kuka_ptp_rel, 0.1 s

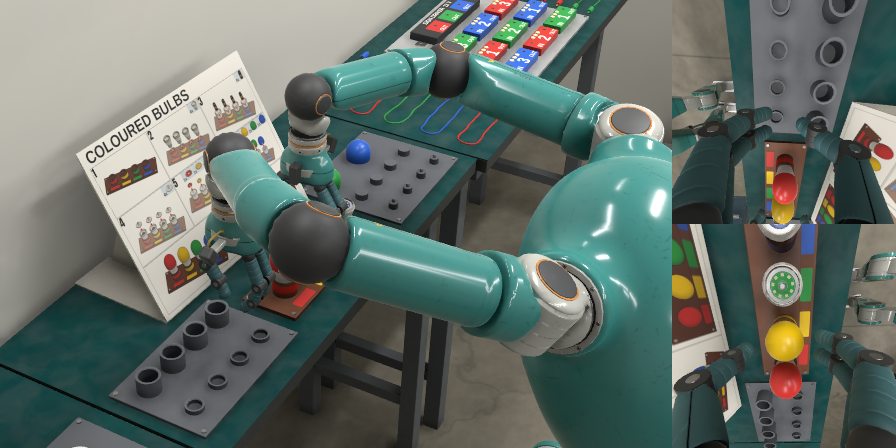R joints 122 37 -69 82 95 -98 -108, 537 10 95, 1 1 -100, -100 1 -1, 68, tips 0 -43 145, 12 42 147, -12 42 147. L joints 148 73 -115 99 -64 77 45, 532 234 107, -1 0 -100, 100 -2 -1, 26, tips 0 22 146, 12 -21 147, -12 -21 146. Torso joints 349. Base. Camera -173 1337 1143, 36 -74 -57, -89 -45 2

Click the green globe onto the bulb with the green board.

R: PTP_REL {A1 2.47, A2 0.21, A3 -0.37, A4 -1.39, A5 2.06, A6 -0.96, A7 -0.60}
R: GRIP(68.1)
L: PTP_REL {A1 -0.14, A2 -0.04, A3 -0.04, A4 0.02, A5 -0.03, A6 -0.12, A7 0.00}
L: GRIP(26.2)
SET_torso({t1 0.8})
